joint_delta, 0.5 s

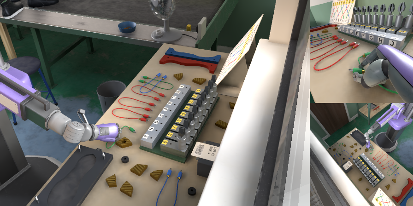R joints -6 74 84 61 -65 -39, 601 250 12, -36 59 -73, 81 58 7, 0, tips 20 36 122, 16 66 123, 6 36 87, -8 31 78, -18 32 70. Torso joints 590. Base. Camera 1395 -474 962, -48 63 -61, 81 58 -4

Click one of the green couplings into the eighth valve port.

R498496500498504499499t495505500i500499499m501500500r500500499l500500501 B500500500
